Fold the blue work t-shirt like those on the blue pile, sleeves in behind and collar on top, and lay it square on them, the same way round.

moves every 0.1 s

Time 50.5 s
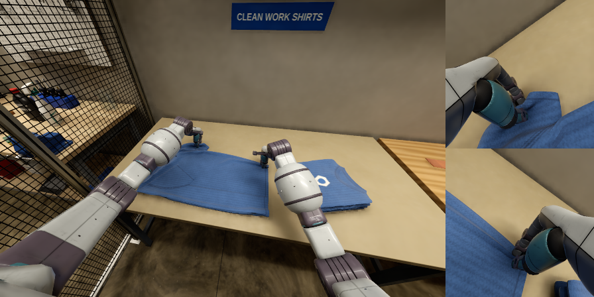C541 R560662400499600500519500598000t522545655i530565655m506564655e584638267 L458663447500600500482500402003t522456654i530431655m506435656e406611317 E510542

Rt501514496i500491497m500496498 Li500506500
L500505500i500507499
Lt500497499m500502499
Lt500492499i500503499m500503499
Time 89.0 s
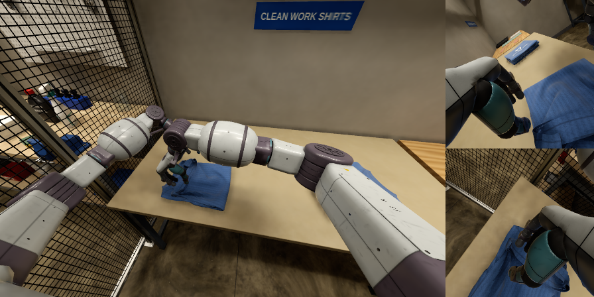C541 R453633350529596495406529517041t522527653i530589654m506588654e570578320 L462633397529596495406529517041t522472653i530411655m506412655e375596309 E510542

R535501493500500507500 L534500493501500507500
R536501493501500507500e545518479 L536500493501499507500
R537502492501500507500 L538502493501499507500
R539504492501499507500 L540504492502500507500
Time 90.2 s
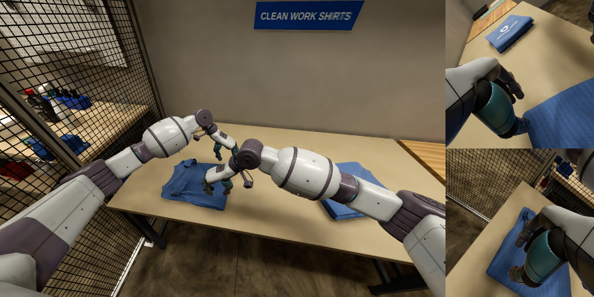C541 R495640340502600500401502516041t522527653i530589654m506588654e620592288 L505640388501600500401501516041t522472653i530411655m506412655e396596322 E510542

R508503499500500501500 L508504499500500501500
L503502500
R501501499
hold
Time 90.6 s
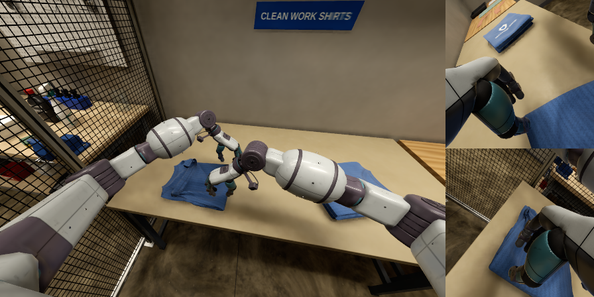C541 R497641340501600500401501516041t522527653i530589654m506588654e622592286 L507641388500600500401500516041t522472653i530411655m506412655e398597323 E510542

hold
R501502500500500501500t500501500m500498500e501498500 L501502500t500499500i500502500m500502500
R501505500t500505500i500496500m500495500 L501505500t500496500i500505500m500505500
R502510500500500501500 L502511499501500501500t500496500i500505500m500505500
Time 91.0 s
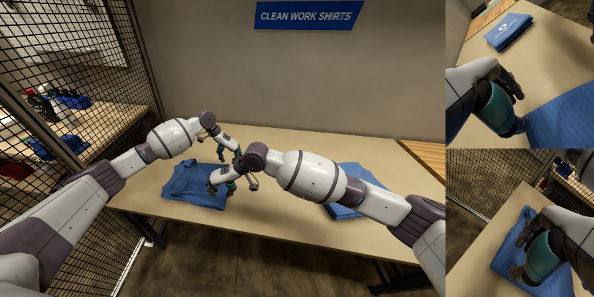C541 R497643340500600500401500516036t522530653i530587654m506585654e622592286 L507643388500600500401500516035t522470653i530415655m506415655e398597323 E510542

R503515499500500502500i500496500 L503515499501500502500t500496500
R504518499500500502500t500499500i500501500 L504517498500501502500i500502500
R505517499501499503500t500505499i500497499m500498499 L504517499500501502500t500492499i500506499m500503499
R504516499t499500500i500500501m500499500 L503517499501501502500t500499500i500501500m500501500
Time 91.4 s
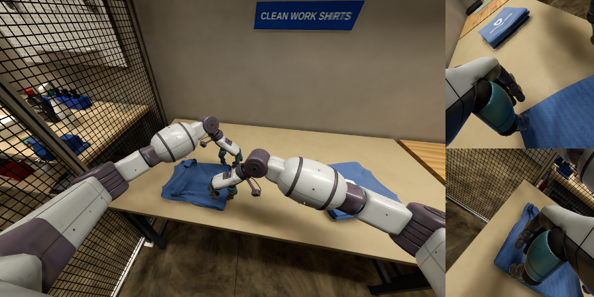C541 R499650339497600501401496515029t522533652i530584654m506582654e623596282 L509650387497600500402497517025t522464653i530420654m506418654e401599322 E510542

R504517498500500502500i500501500 L503517499501500502500i500499500
R503517498500500502500t500507498i500496499m500497499 L503517499501500502500m500499500
R504517499500500502500t500500501i500498500m500501500 L503516499501501502500m500499500
R503513499501500502500t500501500i500499500m501500500 L503513499
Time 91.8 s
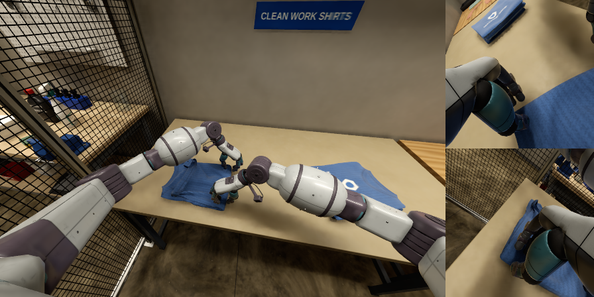C541 R500657339494600501401494515026t521535653i530582654m506582654e624599278 L510657387494600502402494518029t522467653i530418654m506417654e403602322 E510542

R502508500t501506499i500496499m500497500 L502508499500500501500
Rt500499500i500500501m500501500
Rt500497501i500501501
Rm500503501
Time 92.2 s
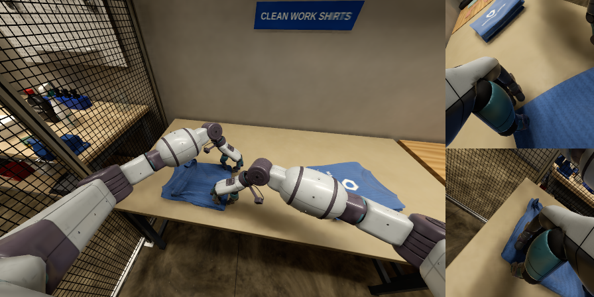C541 R500658339493600501401493515027t521535653i530582655m506582654e625600277 L510658386494600502402493518029t522467653i530418654m506417654e404602322 E510542

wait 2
R500501500 L500501501
R500503500 L500503501
R500505500 L500504500
R500506500
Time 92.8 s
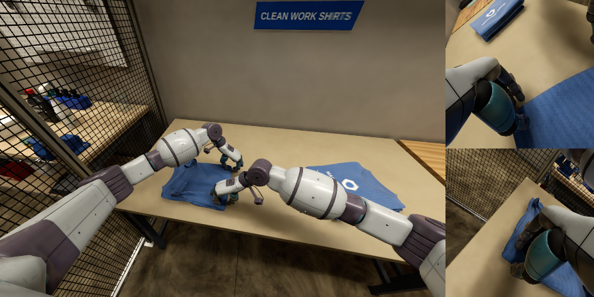C541 R500659339493600501401493515029t521534653i530583655m506583655e625601277 L510659387494600502402493518029t522467653i530418654m506417654e404602322 E510542

R500506500 L500502500
R500505500 L500502500
L500502500
R500502500 L500502500
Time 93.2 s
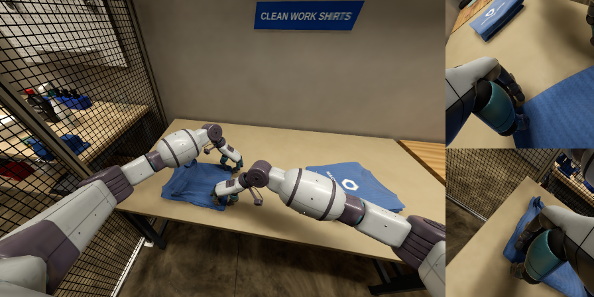C541 R500661339493600501401493515029t521534653i530583655m506583654e624601276 L510660387494600502402493518029t522467653i530418654m506417654e404603322 E510542

R500503500 L500502500
L500502500
hold
R500503500i499500500m500501500 L500502500t499500500
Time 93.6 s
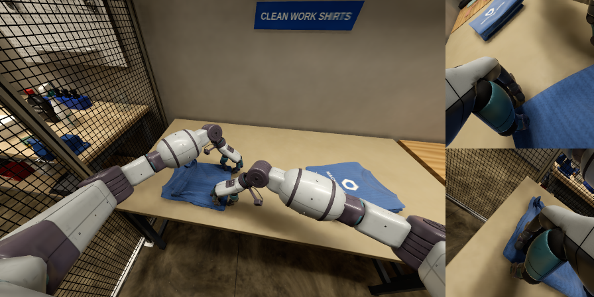C541 R500661339493600502401493515028t521534653i530583655m506582654e624601276 L510660387494600502402493518029t522467653i530418654m506417654e404603322 E510542

hold
R500503500499500500500 L500502500
L500502501
Rm500502501 Lt500500501
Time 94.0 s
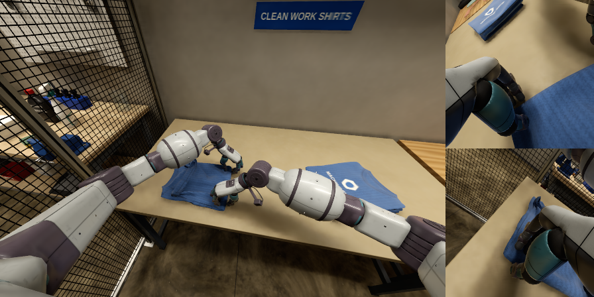C541 R500661339492600501401492515028t521533653i529582655m506582654e624602276 L510661387493600502402493518029t521467653i530418654m506417654e404603321 E510542

R500503500i500501500
L500501500t501501500
Ri501501500m500502502
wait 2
Rm500503501
L499502500
hold
R500504500m500503502 L500502501
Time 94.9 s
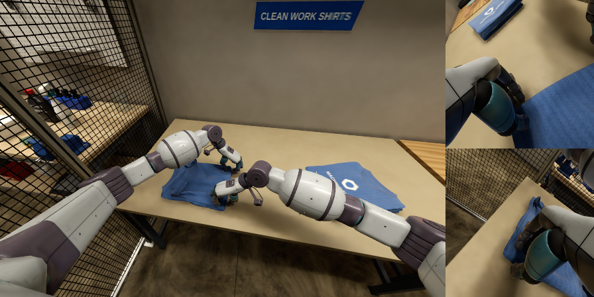C541 R500661339492600501401492515029t521533653i530583654m506582654e624602276 L510661387493600502402493518029t521467653i530418654m506417654e404603321 E510542

L500502501t501500501
L500503500
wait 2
Rm500504501 Lt501500500
Ri499501500
Rm500504502
R500503500m500504502
hold
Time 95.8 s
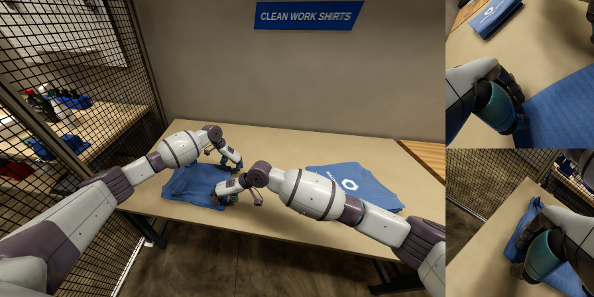C541 R500661339492600501401492515029t521533653i529583654m506583654e624602276 L510661387493600502402493518029t521467654i530418654m506417654e404603322 E510542

Rt500503500i500499501m500499501 Lt500496500i500502500m500502500
Rt500505500i501496500m500495500 Lt500494500i500505500m500505500
Rt500505500i501495500 L501503500t500494500
R501504500t500505500i500494500m500495500 L502503500t500493499i500505500m500505500
